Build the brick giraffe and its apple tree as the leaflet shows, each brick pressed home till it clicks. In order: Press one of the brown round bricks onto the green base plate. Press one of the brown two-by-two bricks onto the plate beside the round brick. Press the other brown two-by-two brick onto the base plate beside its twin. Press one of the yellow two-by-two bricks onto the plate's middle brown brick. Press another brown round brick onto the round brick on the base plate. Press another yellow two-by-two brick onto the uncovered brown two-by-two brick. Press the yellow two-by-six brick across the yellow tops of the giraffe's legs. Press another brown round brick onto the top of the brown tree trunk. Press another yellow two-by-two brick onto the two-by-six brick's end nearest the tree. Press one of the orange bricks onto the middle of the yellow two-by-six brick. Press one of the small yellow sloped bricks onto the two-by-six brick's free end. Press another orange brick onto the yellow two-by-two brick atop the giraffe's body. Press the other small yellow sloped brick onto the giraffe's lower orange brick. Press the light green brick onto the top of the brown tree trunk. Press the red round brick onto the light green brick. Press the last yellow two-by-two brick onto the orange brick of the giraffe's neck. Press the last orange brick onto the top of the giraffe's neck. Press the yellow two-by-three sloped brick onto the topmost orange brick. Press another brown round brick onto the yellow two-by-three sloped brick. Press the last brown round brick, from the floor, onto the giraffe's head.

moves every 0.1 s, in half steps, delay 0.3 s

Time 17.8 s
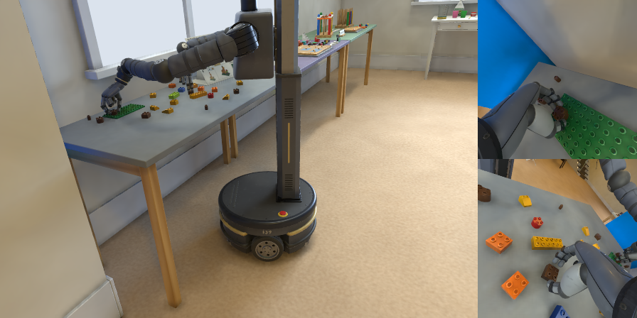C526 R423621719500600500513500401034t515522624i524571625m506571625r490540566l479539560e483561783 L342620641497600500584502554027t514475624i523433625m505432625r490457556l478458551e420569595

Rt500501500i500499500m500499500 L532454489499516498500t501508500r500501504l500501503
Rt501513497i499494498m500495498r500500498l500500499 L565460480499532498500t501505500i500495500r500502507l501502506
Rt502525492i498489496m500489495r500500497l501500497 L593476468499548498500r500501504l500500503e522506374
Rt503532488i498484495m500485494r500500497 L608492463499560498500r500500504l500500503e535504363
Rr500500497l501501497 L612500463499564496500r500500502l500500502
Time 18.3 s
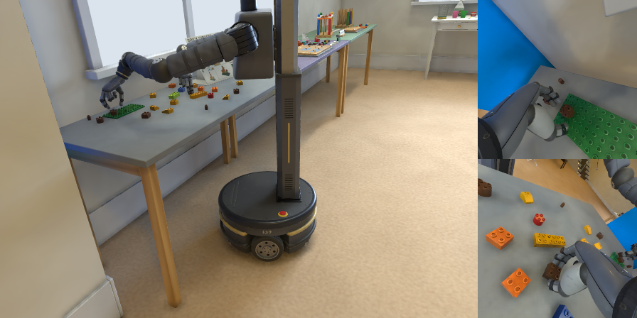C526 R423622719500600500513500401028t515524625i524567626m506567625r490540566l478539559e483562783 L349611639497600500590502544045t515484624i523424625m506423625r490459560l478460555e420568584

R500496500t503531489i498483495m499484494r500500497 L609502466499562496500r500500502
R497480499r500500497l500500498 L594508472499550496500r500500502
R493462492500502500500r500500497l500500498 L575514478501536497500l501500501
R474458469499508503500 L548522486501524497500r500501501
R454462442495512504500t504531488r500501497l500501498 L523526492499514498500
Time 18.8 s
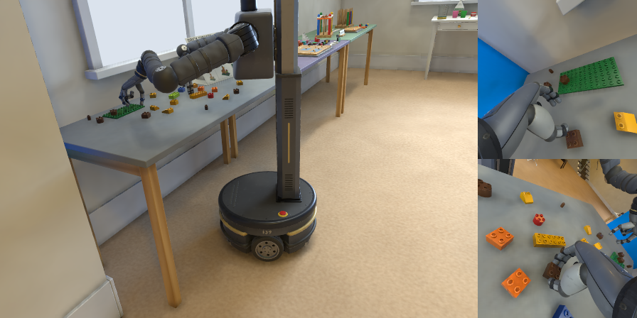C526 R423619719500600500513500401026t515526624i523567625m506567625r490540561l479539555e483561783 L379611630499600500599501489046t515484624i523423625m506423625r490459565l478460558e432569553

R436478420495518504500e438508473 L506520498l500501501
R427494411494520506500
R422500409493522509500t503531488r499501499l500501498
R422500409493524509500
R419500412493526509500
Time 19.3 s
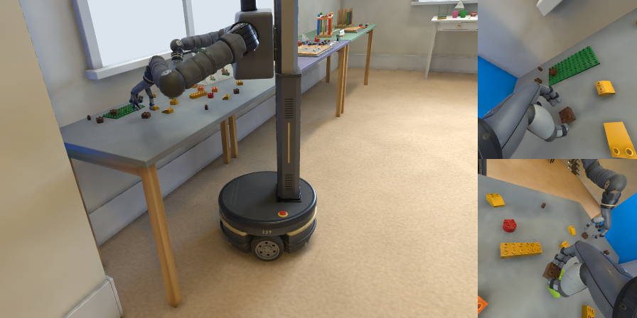C526 R410613703496600496501496400026t515526624i523567625m506567625r491541557l479540552e470563778 L384615628499600500598501480046t515484624i523423625m506423625r490460566l479461560e436571547

R414502416493526511500r500501499
R407502420493526511500
R404500425495524510500e437504435
R402500430496524512500e440500430
R399500434496524512500e444502424
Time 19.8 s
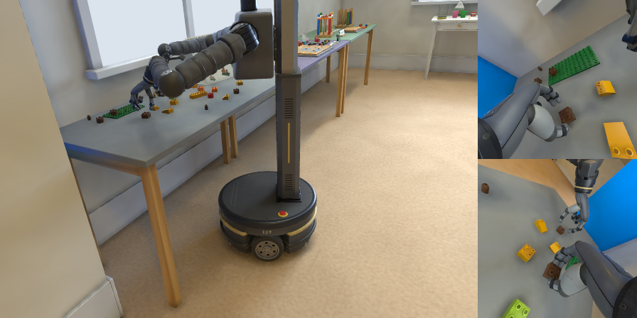C526 R387613679487599492478489403026t515526624i523567625m506567625r490542556l478541551e452568762 L384615628499600500598501480046t515484624i523423625m506423625r490460566l479461560e436571547

R401502439495520510500
R407504445497518510500
R421508455499514509500
R437512465498510507500
R461520480499506504500
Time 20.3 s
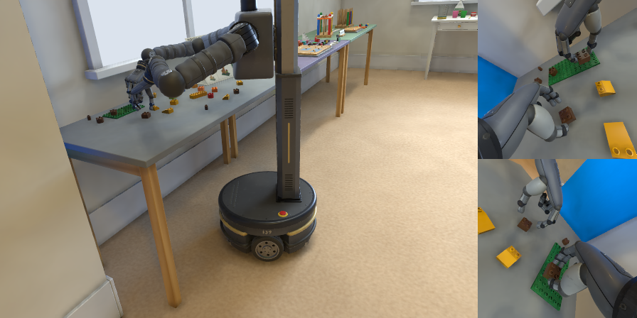C526 R360613661478597491461483410026t515526624i523567625m506567625r490542556l478541551e437569741 L384615628499600500598501480046t515484624i523423625m506423625r490460566l479461560e436571547

R485524493
R496518501501502502500
hold
hold
hold
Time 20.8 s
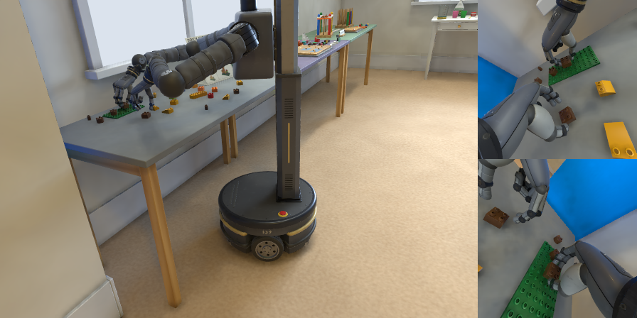C526 R351617656475596492457481412026t515526624i523567625m506567625r490542556l478541551e433571731 L384615628499600500598501480046t515484624i523423625m506423625r490460566l479461560e436571547

hold
R500504500501504504500
R502508499502506506500
R503508501
R501506502
R497504503
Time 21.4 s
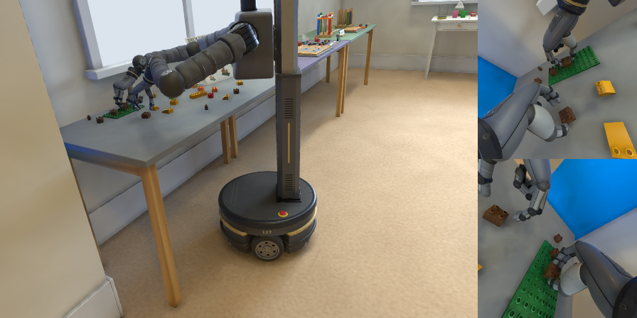C526 R351618656473596493455481413026t515526624i523567625m506567625r490542556l478541551e434571732 L384615628499600500598501480046t515484624i523423625m506423625r490460566l479461560e436571547

R492500503
R493500498
R494500494499500498500
R489502493504500486500
R486506496509500471500
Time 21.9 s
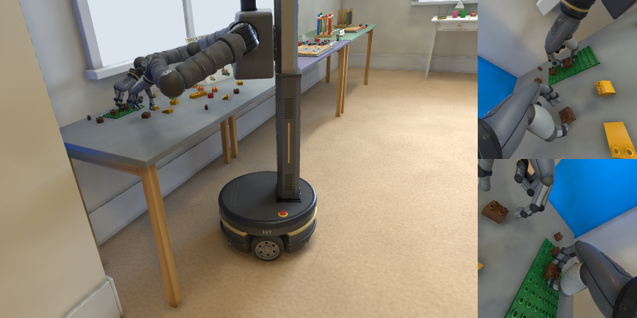C526 R350619656472596494455481413026t515526624i523567625m506567625r490542556l478541551e434572731 L384615628499600500598501480046t515484624i523423625m506423625r490460566l479461560e436571547

R488520496512500466500
R492530496510500469500
R497528499506500481500 L500500500
hold
hold
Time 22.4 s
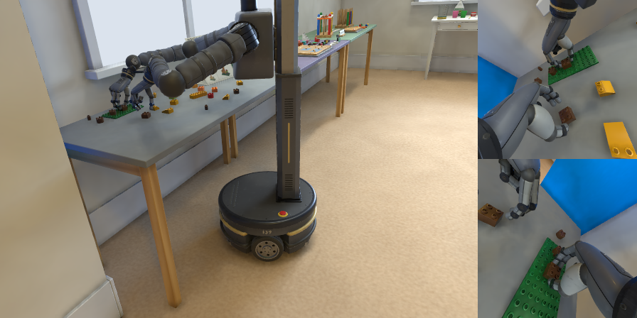C526 R348621655492600499452495412026t514526624i523567625m506567625r490542556l478541551e429567715 L384615628499600500598501480046t515484624i523423625m506423625r490460566l479461560e436571547

R501510502t503524493i499488497m499489496r500501500 L496520499t500496500i501504500m500504500
R499500503500500500500t501508498i500496499m500496499r500501500 L496536499501500497500t500495500i501505500m500505500
R499498503t500499500i500501500m500501500r500499500 L496536501i500505500e501508504
R499494503t500498500i500502500m500502500r500499500 L499524503t500496500i500505500m501505500
R501480502t500497500i500503500m500503500 L501512502t500497500i500505500m501505500
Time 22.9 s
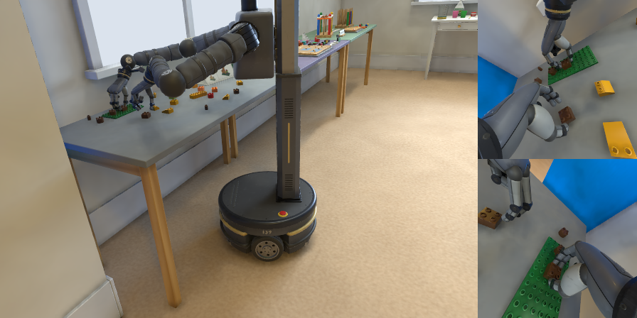C526 R348621655497600501452499412026t514525624i523566625m506567625r490543556l478541551e428566713 L384618628500600500598500480042t515482624i524425625m506425625r490460566l479461560e437573547

R503460503501502502500t500497500i500504500m500504500e497478522 Lt500497500i500505500m500505500
R514448521500512500500t500492500i500508500m500508500r500500503l500500503e504474560 Lt500497500i500505500m500505500
R530448545499526498500t500494500r500499504l500499503e514476597 Lt500501500i500503500m500505500
R548464570499540498500r500499507l501498506 Lt500499500i500501500m500501500
R559484585499550498500i500502500l500499504 Lt501487497i499506498m499505498r500500499l500500498
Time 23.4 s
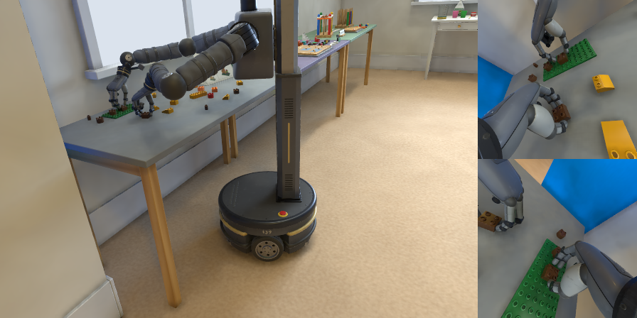C526 R348615656496600501451499413035t514521624i523571625m506571625r490542556l478541551e428562720 L383622628500600501598500480030t515477624i524433626m506432625r490460566l479461560e437573547

R566494592499558498500t501500500m500501500r500499504l500500503 L502500499t502473493i498511497m499509496r500500497l501500497
R567496589497562497500r500500502l500500502 Lt503467489i498515495m499514494
R567496589497564497500r500500502 Lr500500497l501499497
R565496590499562496500 L500496500t503468488i498518494m500516493r500500497
R562494588499558498500l501500501 L497480503497500499500r500500497l501500498
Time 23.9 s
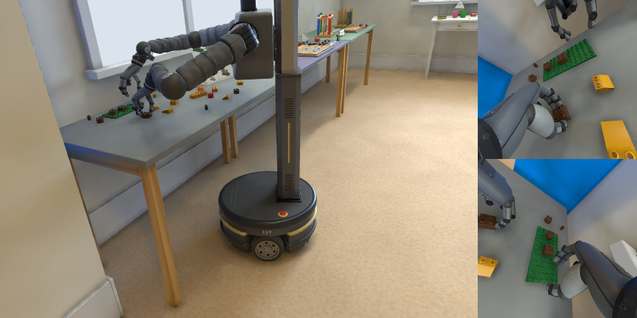C526 R362608677497600501418499442046t515516624i523577625m506577625r490540564l478540557e440559752 L384622629500600501598500480026t515475624i524434625m506434625r490460564l479461558e437574547

R559496585499554498500e553492556 L491460511497504499500r500500497l500500498
R553498575499544496500 L472460541494510496500
R542498561499532498500 L450470575489514493500r500499497l500500498
R530500545501522497500 L435484599485518493500
R519502531501514497500 L428494610480522492500t504468488l500499498
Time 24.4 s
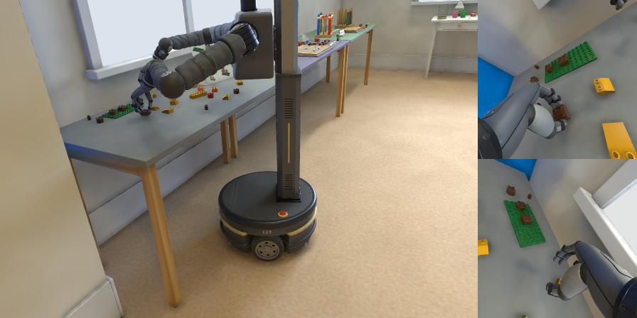C526 R379607701499600500400499493047t515516624i523577625m506577625r490541566l479539559e455557769 L382617630501600499598499478025t515475624i525435625m507434625r490460560l479460554e433571551

R510500516 L428500610480524492500e450470644
L433500606483522493500r499499499e468470645
L441502592486516496500e485476634
L452508574489512499500r500499499l500499499e498482615
L469514545494508500500
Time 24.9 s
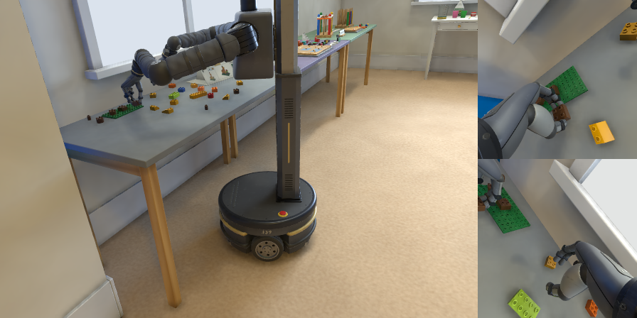C526 R385607710499600500400499508047t515516624i523577625m506577625r490541566l479540559e460557773 L364614657508598482591485461025t515475624i525435625m507434625r490459557l478460552e419564588

L484520522
R501498497 L493516505r499498499
L498508501
hold
hold
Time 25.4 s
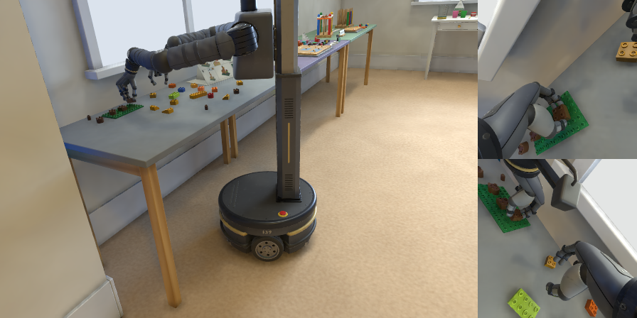C526 R385607710500600500400500508047t515516624i523577625m506577625r490541566l479540559e460557773 L355617671509596475587480455025t515475624i525435625m507434625r490458556l478458551e419562607

hold
hold
hold
L501502502497500503500t505468488
L499506504496500506500
L501508504
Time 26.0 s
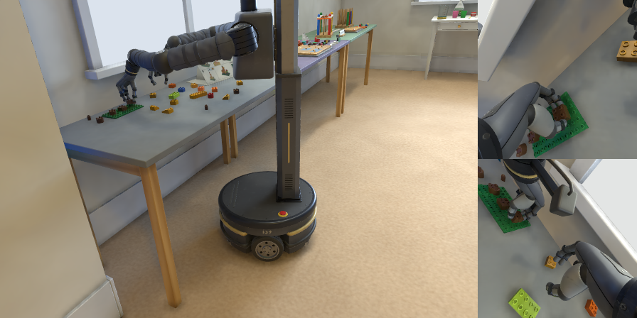C526 R386606710500600500400500508047t515516624i523577625m506577625r490541566l479540559e460557773 L355618671508596475587481455025t515475624i525435625m507434625r490457555l478458551e419563607

L501506502
L504504499
L507500495
L504500492
L499502490503500501500
